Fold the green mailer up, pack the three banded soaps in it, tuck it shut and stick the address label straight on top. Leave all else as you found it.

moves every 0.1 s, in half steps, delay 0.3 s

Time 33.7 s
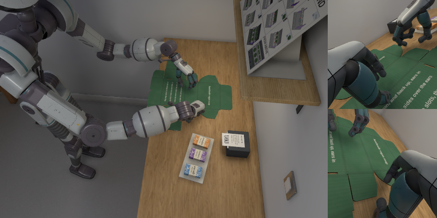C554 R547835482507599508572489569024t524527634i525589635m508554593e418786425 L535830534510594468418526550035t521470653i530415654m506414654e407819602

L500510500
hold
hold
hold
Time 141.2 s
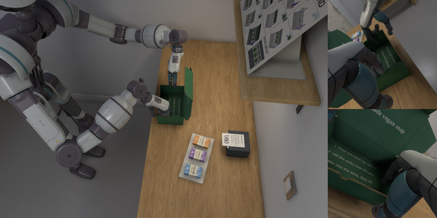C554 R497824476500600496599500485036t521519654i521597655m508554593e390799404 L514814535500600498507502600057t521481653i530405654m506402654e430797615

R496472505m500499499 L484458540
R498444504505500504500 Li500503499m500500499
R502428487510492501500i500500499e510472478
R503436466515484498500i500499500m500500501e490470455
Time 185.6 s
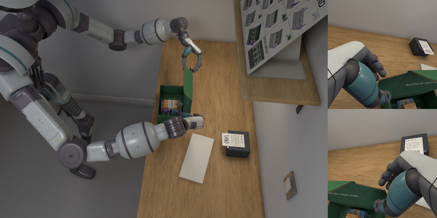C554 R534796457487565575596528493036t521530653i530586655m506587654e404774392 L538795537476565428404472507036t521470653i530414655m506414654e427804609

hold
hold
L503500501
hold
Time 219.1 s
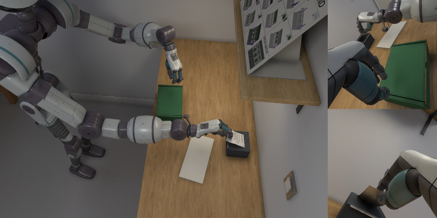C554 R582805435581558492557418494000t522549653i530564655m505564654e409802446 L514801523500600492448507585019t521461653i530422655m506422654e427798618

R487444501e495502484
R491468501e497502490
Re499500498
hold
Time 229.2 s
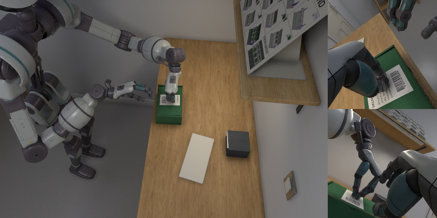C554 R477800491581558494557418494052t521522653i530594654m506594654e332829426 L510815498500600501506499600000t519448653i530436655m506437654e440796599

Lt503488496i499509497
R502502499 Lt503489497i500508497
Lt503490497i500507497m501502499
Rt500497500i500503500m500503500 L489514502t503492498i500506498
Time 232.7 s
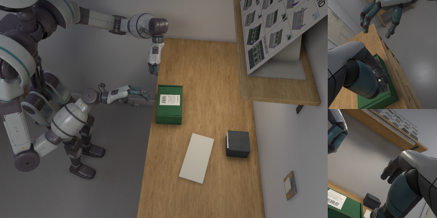C554 R471792476581558494558418494079t521508653i530608654m506608654e328823411 L487792530500600500506500600000t520449652i530435654m506436654e427790629

L501484534t501520501i501482502m500483501
L503486529t501530501i501473500m500477500
Li499479500m500477500
Li499486498m500484499
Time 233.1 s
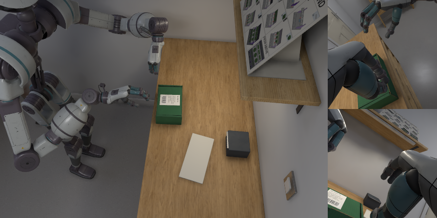C554 R471792476581558494558418494079t521508653i530608654m506608654e328823411 L487791532500600500506500600000t520452653i531432655m506433655e427790630

Lm500492500
L500500500t501500500
hold
hold
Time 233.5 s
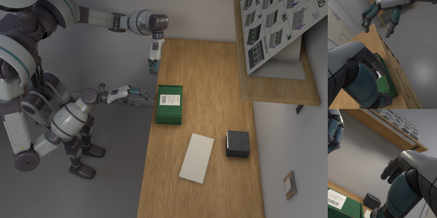C554 R471792476581558494558418494079t521508653i530608654m506608654e328823411 L487789535500600500506500600051t521479654i530407655m506407654e426788633

R500500500
L500500500
hold
hold
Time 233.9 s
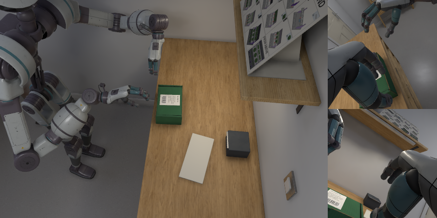C554 R471792477581558494557418494079t521508653i530608654m506608654e328823411 L487789535500600500506500600052t521478654i530405654m506406655e426788633

hold
hold
hold
hold
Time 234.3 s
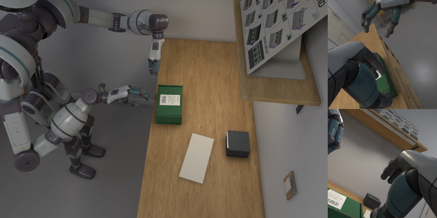C554 R471792476581558494558418494079t521508653i530608654m506608654e328823411 L487789535500600500506500600052t521478654i530405654m506406655e426788633

hold
hold
hold
hold
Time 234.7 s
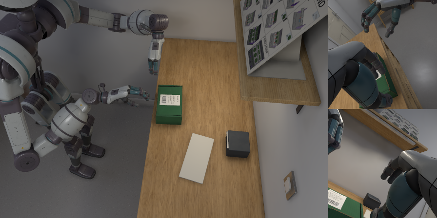C554 R471792476581558494558418494079t521508653i530608654m506608654e328823411 L487789535500600500506500600052t521478654i530405654m506406655e426788633

done
